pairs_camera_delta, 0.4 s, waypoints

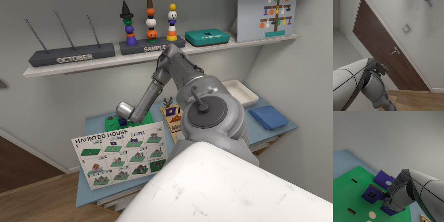R -269 43 877, -3 62 79, -32 -75 58, 0, tips 17 40 134, 18 60 136, 7 49 68, -11 47 60. L -584 457 295, -40 42 82, 75 66 2, 104, tips 9 10 133, 25 -112 135, 6 -113 135, -11 -113 131. Base. Head -58 47. Camera 1571, 0 -68 -73

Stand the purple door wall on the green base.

R: position x=+0 y=-3 z=-2 grip=+9 thumb thumb_x=-1 thumb_y=-8 thumb_z=+0 index index_x=-1 index_y=+10 index_z=-1 middle middle_x=+0 middle_y=-1 middle_z=+5 ring ring_x=+0 ring_y=-2 ring_z=+5 | L: position x=+0 y=+0 z=+0 | base forward=+0 left=+0 turn_left=+0.0
